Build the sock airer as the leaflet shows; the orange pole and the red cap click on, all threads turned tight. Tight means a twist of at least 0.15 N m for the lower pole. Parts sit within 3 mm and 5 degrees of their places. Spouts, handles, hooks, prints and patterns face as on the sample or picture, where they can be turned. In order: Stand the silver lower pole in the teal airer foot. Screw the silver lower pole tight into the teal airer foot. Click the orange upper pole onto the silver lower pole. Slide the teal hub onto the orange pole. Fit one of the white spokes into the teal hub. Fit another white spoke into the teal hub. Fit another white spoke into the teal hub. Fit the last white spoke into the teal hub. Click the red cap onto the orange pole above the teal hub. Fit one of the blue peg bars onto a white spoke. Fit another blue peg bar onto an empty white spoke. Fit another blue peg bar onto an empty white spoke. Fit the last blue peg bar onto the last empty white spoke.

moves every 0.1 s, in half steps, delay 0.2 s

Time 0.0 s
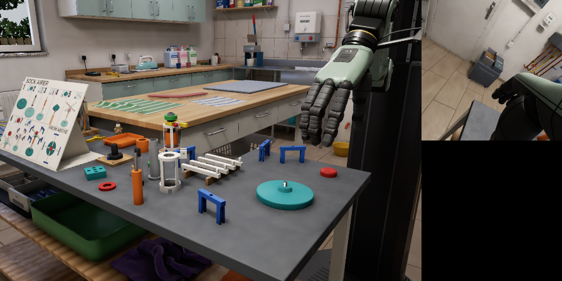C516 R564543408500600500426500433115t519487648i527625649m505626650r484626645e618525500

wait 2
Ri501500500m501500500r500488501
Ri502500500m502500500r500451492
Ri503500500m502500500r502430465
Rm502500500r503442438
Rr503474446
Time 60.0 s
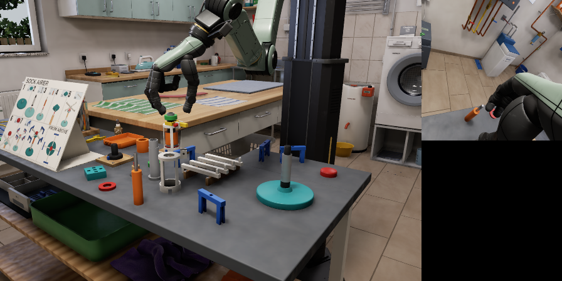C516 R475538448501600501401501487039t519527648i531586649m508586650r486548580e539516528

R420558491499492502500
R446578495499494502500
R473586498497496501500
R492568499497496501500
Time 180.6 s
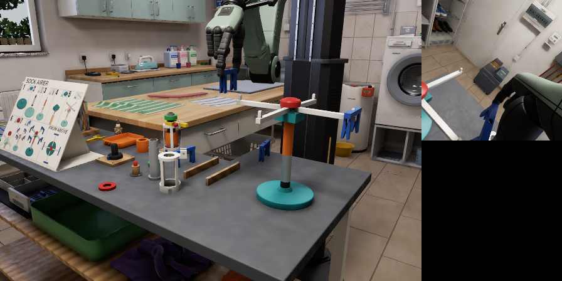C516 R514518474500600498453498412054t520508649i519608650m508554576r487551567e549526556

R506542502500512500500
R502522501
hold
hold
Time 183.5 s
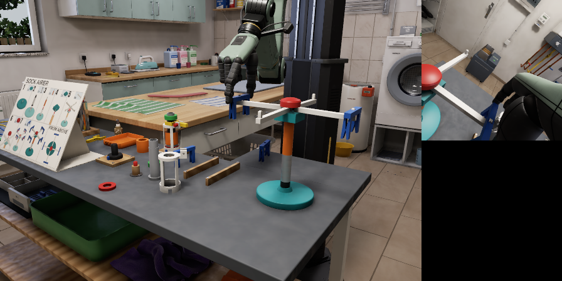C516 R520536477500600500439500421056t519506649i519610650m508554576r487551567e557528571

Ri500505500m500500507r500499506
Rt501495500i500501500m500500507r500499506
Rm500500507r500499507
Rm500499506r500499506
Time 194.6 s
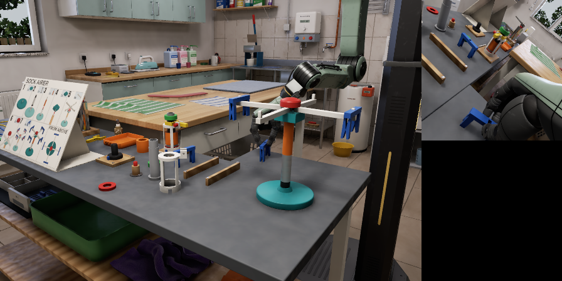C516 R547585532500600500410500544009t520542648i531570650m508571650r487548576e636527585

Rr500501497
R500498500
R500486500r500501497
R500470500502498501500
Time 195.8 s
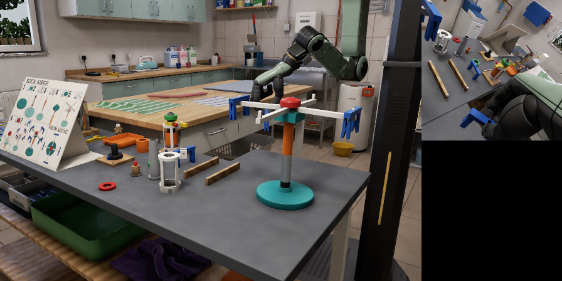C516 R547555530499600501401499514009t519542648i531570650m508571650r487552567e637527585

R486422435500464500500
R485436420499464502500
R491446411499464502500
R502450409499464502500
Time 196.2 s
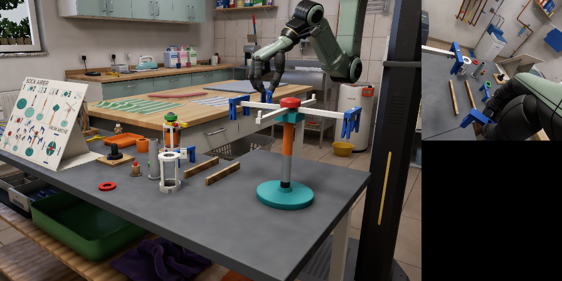C516 R544536517497600500401497487009t519542648i531570650m508571650r487552567e628528576

R523450415499464502500
R543450424499464502500
R564450438497464501500
R580456451498464499500
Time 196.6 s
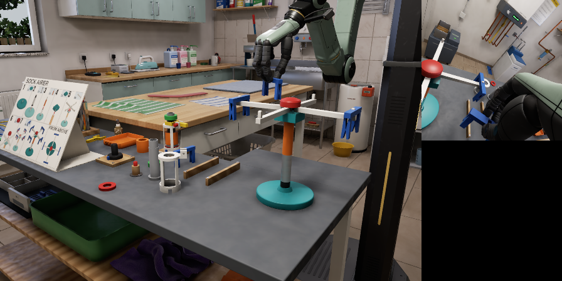C516 R546524498495600500409496460009t519542648i531570650m508571650r487552567e617526564

R590474459498464499500
R589498463498464499500
R567534474498466499500
R540562485498470499500
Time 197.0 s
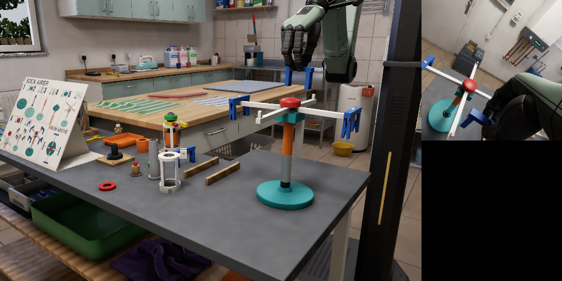C516 R564517487494600498423494436009t519542648i531570650m508571650r487552567e616526559

R517560496496480499500
R504542501496490499500
R501522503
hold
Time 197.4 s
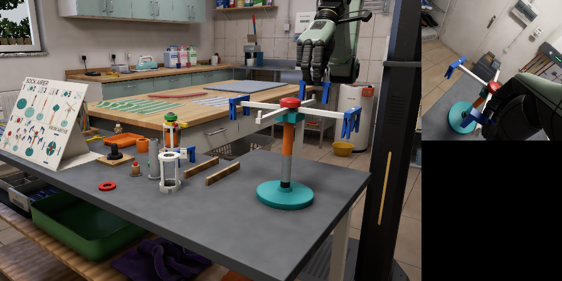C516 R572527483495600496437493423009t519542648i531570650m508571650r487552567e623527568

hold
hold
R499508504501502498500
R500516506500504496500
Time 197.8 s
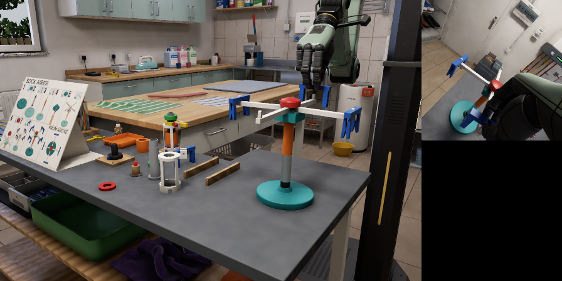C516 R572529483495600495437493422009t519542648i531570650m508571650r487552567e624528570

R500514504
R500510500
R499508497
R500508500
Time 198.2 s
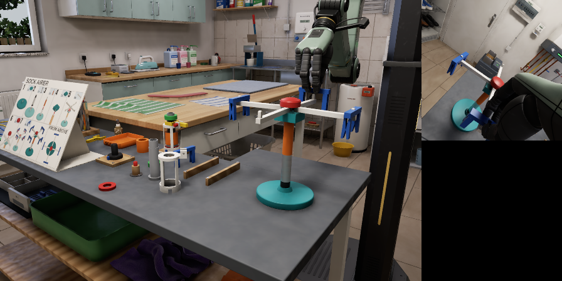C516 R572532484497600495436494423009t519542648i531570650m508571650r487552567e625528572

R500508500
R500508500t502513496i498492497
R500508500
R500508500
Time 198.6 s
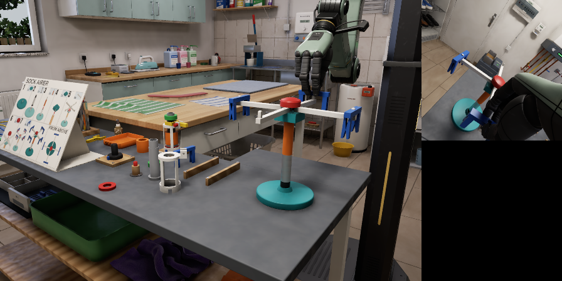C516 R572534484497600495436494423009t519542648i531570650m508571650r487552567e625528573

R500510500
R499510502
hold
hold
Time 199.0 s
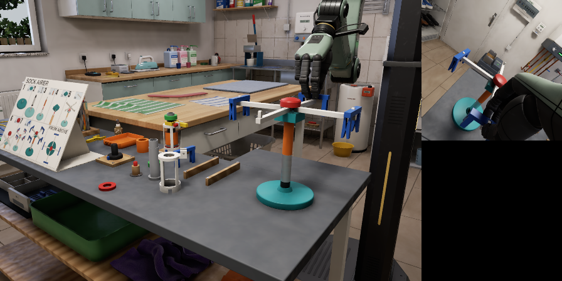C516 R572536484497600495436494423009t520542648i530570650m508571650r487552567e626528574

hold
Rt501507498i499496499m500496498
Rt500501500i500499500m500499500
Rt500499500i500501500m500501500
hold
Rt500499500i500501500m500501500
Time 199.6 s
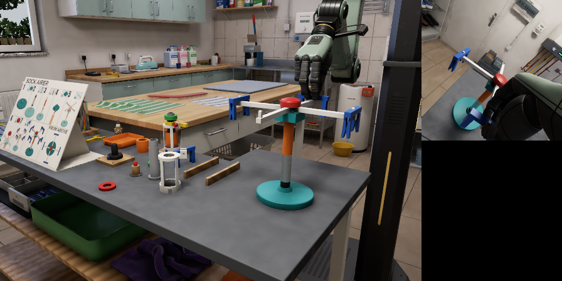C516 R571536484497600495436494423010t520541649i530571650m508571650r487552567e626528574

Ri500501500m500501500
Rt500495500i500505500m500505500r500500501
Rt500495500i500506500m500506500r500498505
Rm500504500r500498506
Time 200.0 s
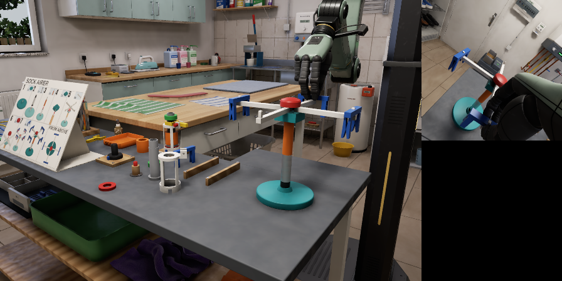C516 R571536484497600495436494423013t519540649i530572650m508573650r487552567e626528574

Rr500499506
Rr500499507
Rr500499506
Rr500499504
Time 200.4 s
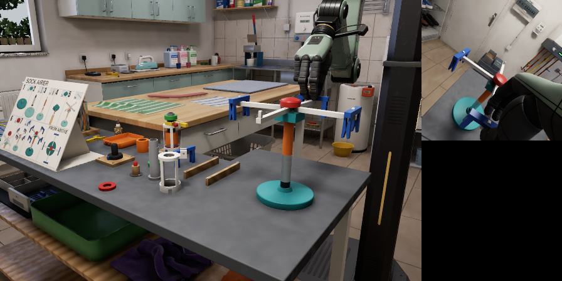C516 R571536484497600495436494423023t519535649i530578650m508578650r487550573e626528574

hold
hold
R500488500r500500501
R497474501500502500500
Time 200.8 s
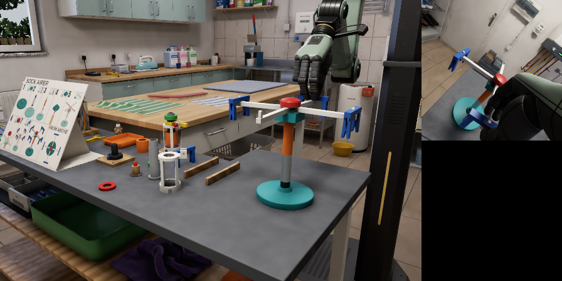C516 R571536484497600495436494423024t519535649i530578650m508578650r487549579e626528574

R484464513500512500500
R465464530502522501500
R446482546502530501500
R434504556501534498500
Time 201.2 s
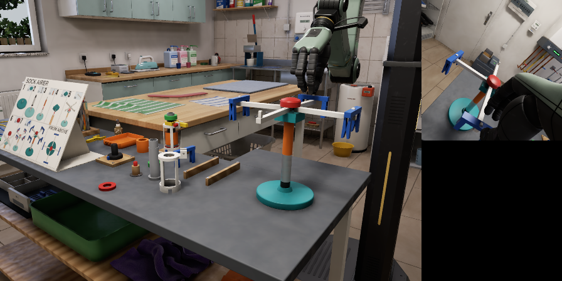C516 R569530486496600495431494428024t519535649i530578650m508578650r487549580e625528572

R429520563503536499500
R430526561503536499500
R430530557502536501500
R427534554502536501500
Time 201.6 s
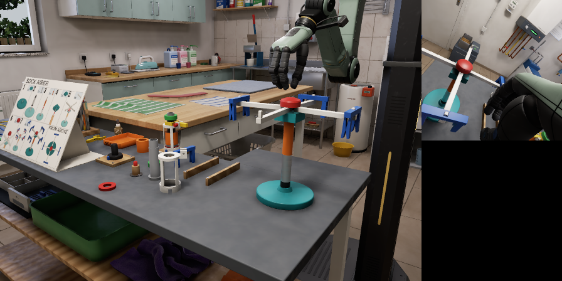C516 R555531499497600497415496448024t519535649i530578650m508578650r487549580e624528572

R423536550502538501500
R421534545502538501500
R418534537502536501500
R414534530502536501500
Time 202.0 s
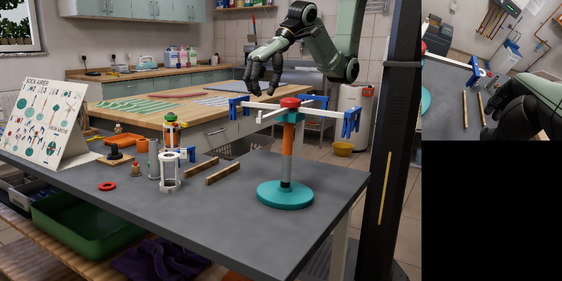C516 R538539511497600498404497473024t519535649i530578650m508578650r487549580e623528572

R411534520502536501500
R412536514502536501500
R410536507502536501500
R408534500500536500500
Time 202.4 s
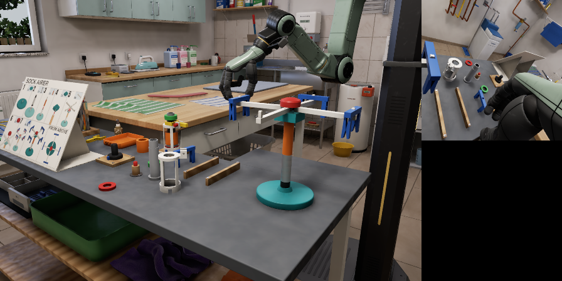C516 R519546517498600500400498500024t519535649i530578650m508578650r487549580e615527567

R408532493500536500500
R410534490502536501500
R417538488501534503500
R425540489499532502500
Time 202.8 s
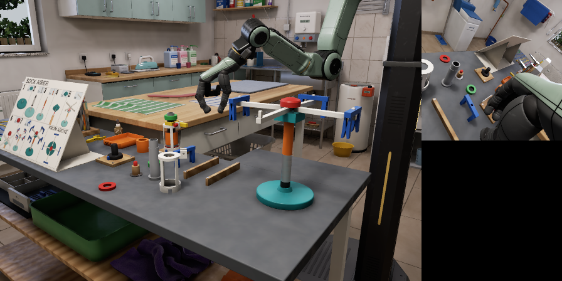C516 R499554517500600500404500528024t519535649i530578650m508578650r487549580e601523559

R435542491499530502500
R445546492499528502500
R452548493500526500500
R462552492500524500500
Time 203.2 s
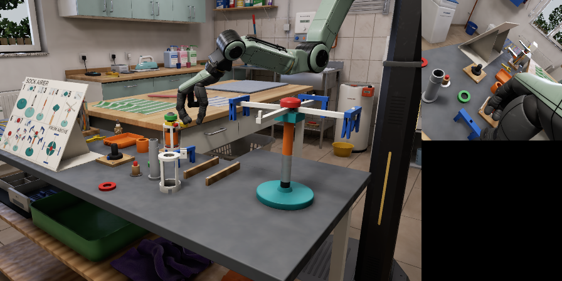C516 R484563515500600501414500550024t519535649i530578650m508578650r487549580e586515550

R472554494499522502500
R482552496499520502500
R490540498500516500500
R498528499500512500500
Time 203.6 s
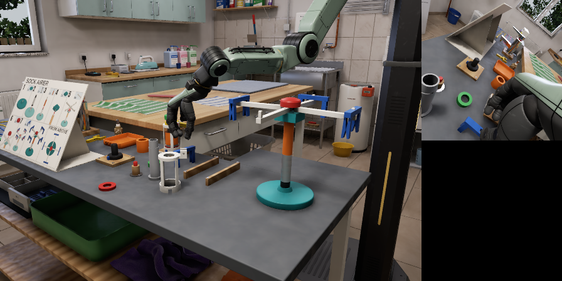C516 R476574514501600500424500565024t519535649i530578650m508578650r487549580e575507543

R500514500
R500504500
hold
hold
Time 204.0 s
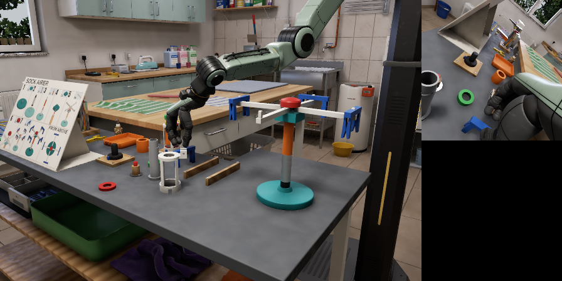C516 R475580514501600500429500571024t519535649i530578650m508578650r487549580e570502540

R501512498
R501524496
R501526496
R501522498
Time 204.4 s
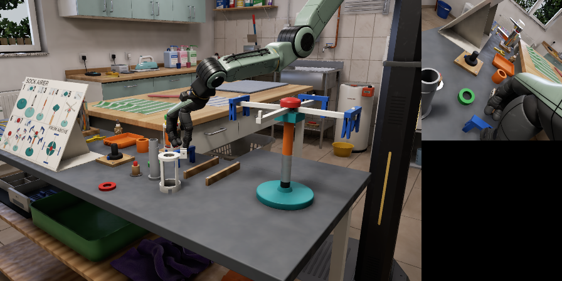C516 R475582514501600500429500570024t519535649i530578650m508578650r487549580e570502540

R500512500
R500504500
hold
Rt500502500i500497500m500498500
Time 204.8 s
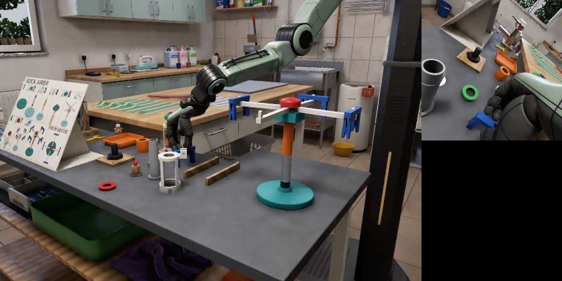C516 R475585513501600500429500570024t519535649i530578650m508578650r487549580e568500538

Rt500505500i500494500m500495500
Rt500505500i500494500m500495500
Rt500505500i500494500m500495500
Rt500505500i500494500m500495500
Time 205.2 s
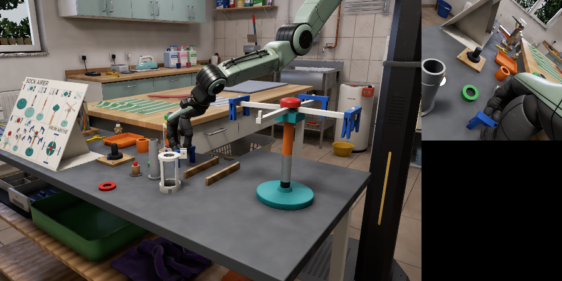C516 R475586513500600500429500570017t519538649i530574650m508575650r487549580e568500538

Rt500502500i500493500m500495500
Rt500503499i500497499m500498499
Rt501510497i499496498m499497498r500500498
Rt502516495i499495497m499495497r500500496
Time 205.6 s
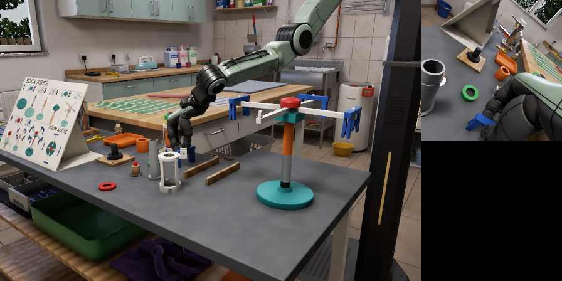C516 R475585513500600500429500570011t519539649i531569651m509570651r487549580e568500538

Rt502517495i498493497m499494497
Ri498491497m500493497r500500496
Rr500500497
Ri499491497r500500497
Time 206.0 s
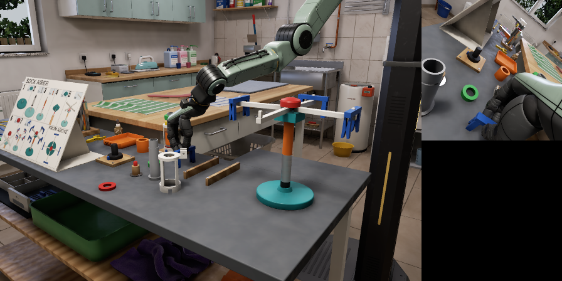C516 R475586513501600500429500570009t519542649i531569650m508570650r487549576e568500538

Rr500500497
hold
R500496500r500501497
R500484500
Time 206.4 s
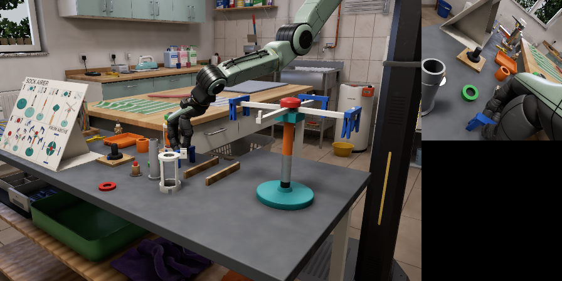C516 R475586513500600500429500570009t519542649i531569650m509570650r487549572e568500538

R500470500500498500500r500501497
R500452500500492500500
R499436502500484500500r500501498
R501424503500478500500
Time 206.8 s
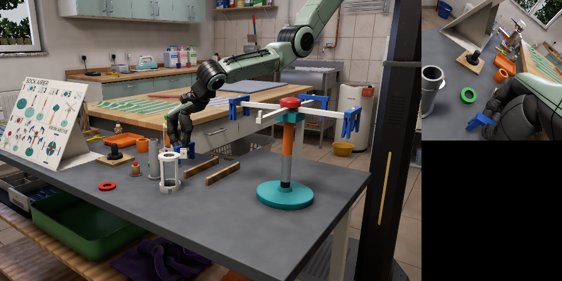C516 R475581513500600500428500569009t519542649i531569650m509570650r487550569e570502539

R502414501500476500500
R501406498500472500500
R504400491500468500500
R511398481501468498500
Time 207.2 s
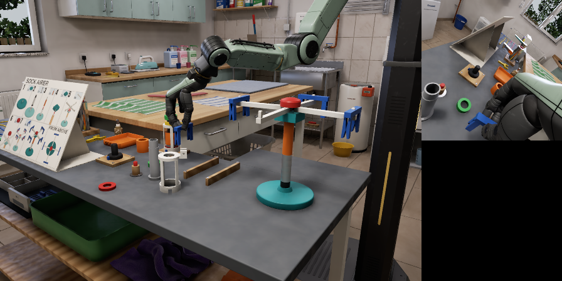C516 R475563513500600500417500556009t519542649i531569650m509570650r487551567e576508544

R519400467501466498500
R526410452501466498500
R536422439501466498500
R543436424500466500500
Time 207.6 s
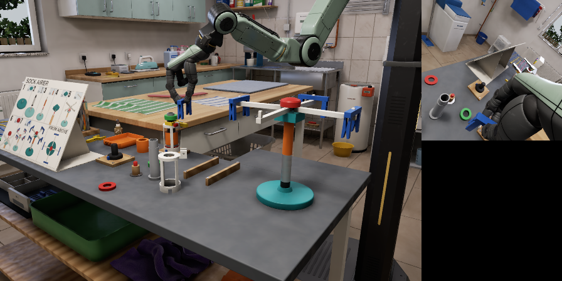C516 R478541508500600500406500533009t519542649i531569650m509570650r487551567e578510545

R549452416500468500500
R552462413499468497500
R555470410499466497500
R556476408500466500500
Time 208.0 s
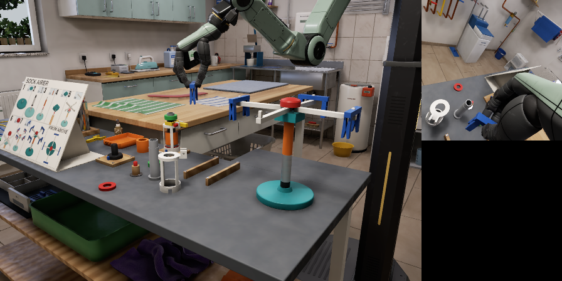C516 R488528491500600501400500508009t519542649i531569650m509570650r487551567e580509540

R556478408500466500500
R553478409498466499500
R553478409499466497500t503516495r499501500
R555476410499466497500
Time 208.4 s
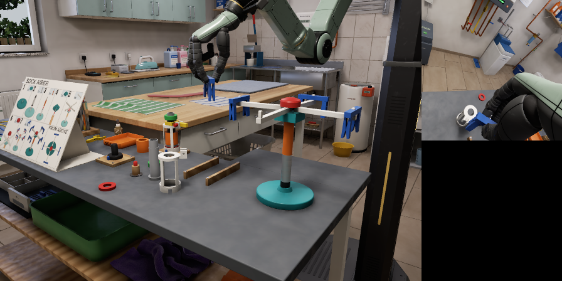C516 R501522470500600501402500482009t519542649i531569650m509570650r487551567e583507533

R555476410498468499500
R553478409498468499500
R556482408498466499500
R556490408498466499500
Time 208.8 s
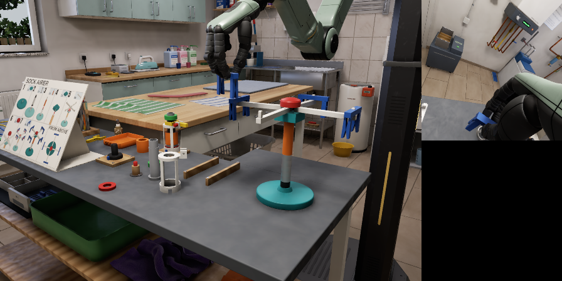C516 R512517450500600501409501458009t519542649i531569650m509570650r486552567e585503525

R553504409498466499500
R550526418498468499500
R538552439498470499500
R522564463498474499500
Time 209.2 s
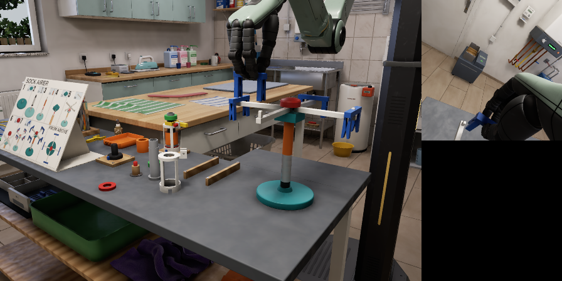C516 R524517429500600501424501435009t519542649i531569650m509570650r486552567e587498516

R510554485498484499500
R503534499498494499500
R499516504
hold
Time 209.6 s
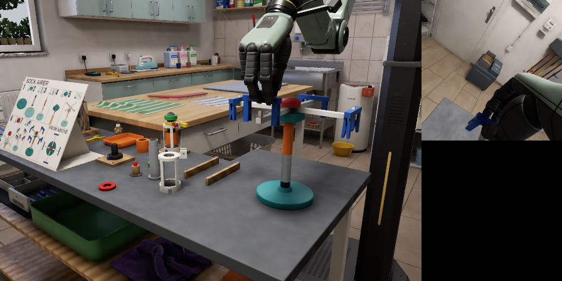C516 R529528422500600502435501424009t519542649i531569650m509570650r486552567e589498515

hold
R499506502501500503500
R499512502
R502512501501502503500
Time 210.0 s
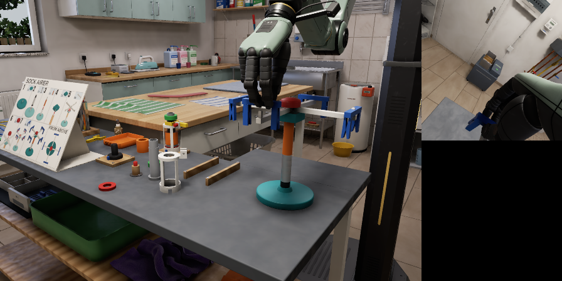C516 R529530422500600501435501424009t519542649i531569650m509570650r486552567e589499516

R502508501
R500508500
R499508502
R499508502
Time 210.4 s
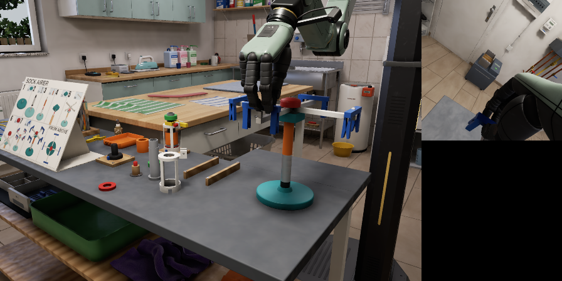C516 R529532422499600502435500424009t519542649i531569650m509570650r486552567e590500517

R499508502
R500508500
R500508500
R500510500
